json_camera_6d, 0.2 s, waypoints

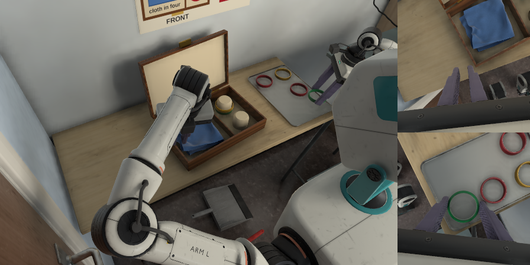R 447 -143 1133, -33 58 75, 9 -77 63, 69. L -56 19 838, -16 45 88, 96 -12 24, 19. Base. Camera 1652, 2 -64 -77
{"right": {"position": [0.447, -0.143, 1.133], "rotation": [-0.938, -0.280, -0.203, 0.092, -0.768, 0.634], "gripper": 0.069}, "left": {"position": [-0.056, 0.019, 0.838], "rotation": [-0.217, -0.885, 0.412, 0.963, -0.125, 0.238], "gripper": 0.019}, "base": [0.000, 0.000, 0.000]}

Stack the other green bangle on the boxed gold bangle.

{"right": {"position": [0.424, -0.162, 1.107], "rotation": [-0.933, -0.318, -0.171, 0.144, -0.762, 0.631], "gripper": 0.063}, "left": {"position": [-0.056, 0.019, 0.838], "rotation": [-0.217, -0.885, 0.412, 0.963, -0.125, 0.238], "gripper": 0.019}, "base": [0.000, 0.000, 0.000]}
